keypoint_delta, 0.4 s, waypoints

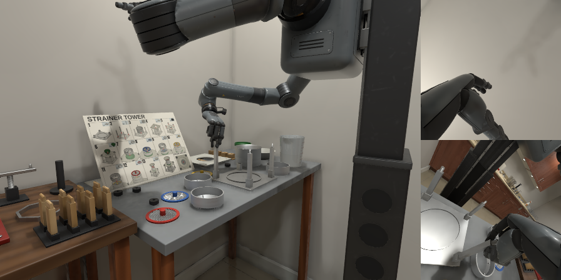R 16 162 949, -14 97 -18, 40 -11 -91, 0, tips 17 35 123, 25 58 124, 6 45 64, -14 42 57. L -295 -320 907, -100 -4 2, -2 8 -100, 96, tips 17 13 122, 29 -106 123, 6 -107 125, -18 -107 121. Base. Camera 312, 0 15 99, 100 0 0

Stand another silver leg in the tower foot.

R500507500501500500501500500t503510497i499491497m500500500r500500500 L500500500 B500500500
